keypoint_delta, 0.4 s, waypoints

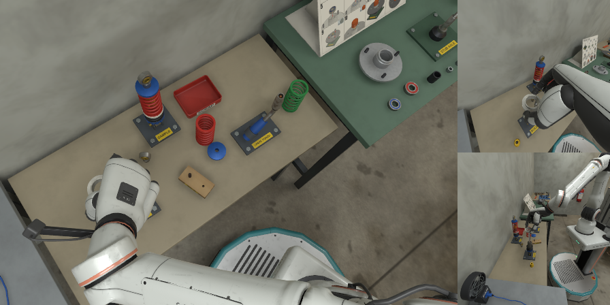R -199 771 175, -42 89 14, 33 1 94, 33, tips 22 29 176, 22 103 178, 9 64 89, -15 61 80, -31 59 73. Camera 1092, 8 94 32, 100 -9 0

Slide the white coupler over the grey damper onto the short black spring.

R518549517507503521500501491t500518497i502483497m500500500r501500500l501500501
